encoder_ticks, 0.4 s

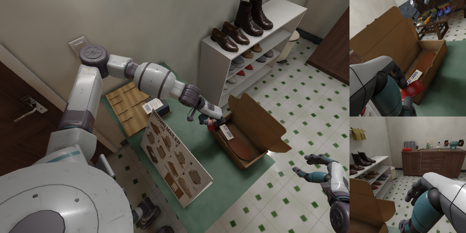R joints 73 59 -35 110 65 -57 55, 778 -251 1029, 12 56 -82, 99 -9 8, 50, tips 21 23 153, 30 93 154, 6 93 154. L joints 127 58 -110 119 69 -42 31, 676 156 921, 0 -1 -100, -77 63 0, 16, tips 25 -33 133, 26 -82 135, 8 -56 81. Torso joints 422. Base. Camera 306 -97 1735, 26 44 -86, 79 -61 -7
2877,2719,1645,3302,2793,1400,2669,50,21,23,153,30,93,154,6,93,154,3489,2711,792,3398,2835,1570,2398,16,25,-33,133,26,-82,135,8,-56,81,422,0,0,2048

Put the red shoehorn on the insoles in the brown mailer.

2875,2720,1645,3302,2793,1403,2669,49,21,23,153,30,93,154,6,93,154,3460,2579,819,3358,2757,1536,2542,12,24,-34,132,27,-78,134,9,-56,81,423,0,0,2048
